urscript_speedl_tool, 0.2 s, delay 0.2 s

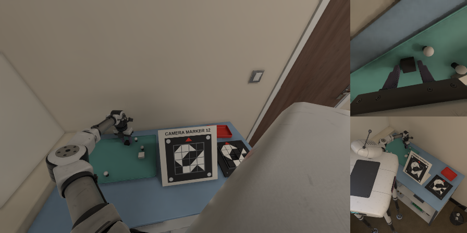R -338 633 552, 0 100 0, 99 0 -16, 47. Base. Head -40 37. Camera 662, 0 60 80, 100 0 0

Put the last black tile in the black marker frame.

speedl(in_tool([0.000, 0.000, 0.000, 0.00, 0.00, 0.00]), a=5)
rq_move(255)
set_base([0.000, 0.000, 0.00])
set_head([0.00, 0.00])
